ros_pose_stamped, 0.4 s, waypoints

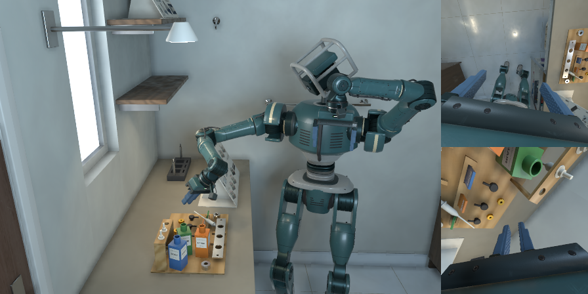R 469 -466 982, 4 -63 -78, 87 -35 33, 17. L 411 68 1261, 0 0 -100, 0 -100 0, 110. Base. Camera 1659 134 1683, -88 -34 -34, -35 94 -1
right_pose: {position: {x: 0.4692, y: -0.4664, z: 0.9824}, orientation: {x: 0.808, y: 0.485, z: -0.152, w: 0.297}}
right_gripper: {position: 0.0175}
left_pose: {position: {x: 0.4113, y: 0.0679, z: 1.2607}, orientation: {x: 1.000, y: 0.001, z: 0.000, w: 0.001}}
left_gripper: {position: 0.1100}
base: {forward: 0.0000, left: 0.0000, turn_left: 0.000}

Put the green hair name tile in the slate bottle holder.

right_pose: {position: {x: 0.3654, y: -0.4522, z: 0.9343}, orientation: {x: 0.936, y: 0.285, z: -0.053, w: 0.200}}
left_pose: {position: {x: 0.4114, y: 0.0678, z: 1.2606}, orientation: {x: 1.000, y: 0.001, z: 0.000, w: 0.000}}
base: {forward: 0.0000, left: 0.0001, turn_left: 0.000}
